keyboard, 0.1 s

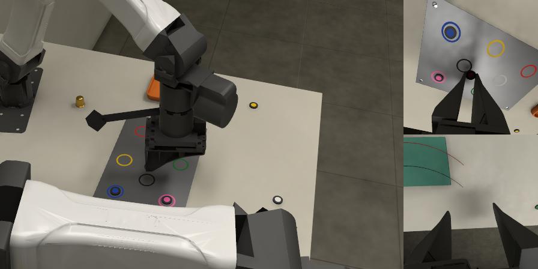R 37 676 308, -5 100 6, 1 -6 100, 75. L -31 771 713, 2 100 0, -2 0 100, 17. Camera 804, 6 70 72, 100 -8 0

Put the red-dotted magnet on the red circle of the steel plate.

L> a3 r5 w17 x3
